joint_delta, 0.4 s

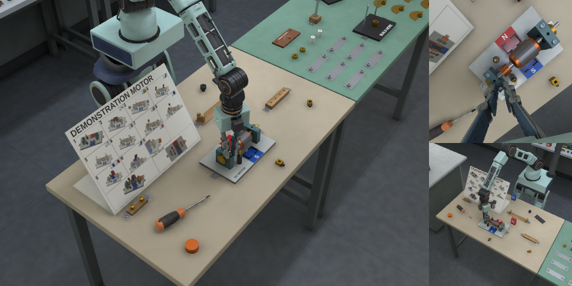R joints 26 49 15 89 -16 44 -158, 559 -155 89, -1 0 -100, 46 89 0, 16. Torso joints 413. Base. Camera 1245 -1118 1301, -44 56 -71, 79 62 0

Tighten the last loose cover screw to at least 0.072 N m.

R493498489501512497538484 B500500500
